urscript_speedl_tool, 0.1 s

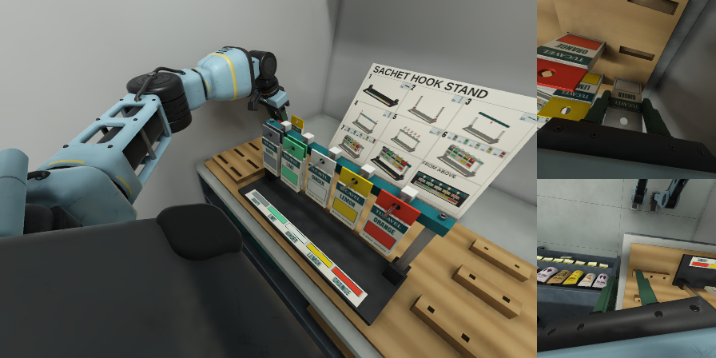R 313 228 -42, 0 100 0, -85 0 52, 32. L 39 347 708, 30 92 24, -63 0 78, 54. Base. Head 51 41. Camera 1297, 0 66 75, 100 0 0

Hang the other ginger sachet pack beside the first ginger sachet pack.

speedl(in_tool([0.000, 0.000, 0.000, 0.00, 0.00, 0.00]), a=5) # right
rq_move(180) # right
speedl(in_tool([-0.028, -0.001, -0.070, 0.00, 0.00, 0.00]), a=5) # left
rq_move(153) # left
set_base([0.000, 0.000, 0.00])
set_head([0.00, 0.00])
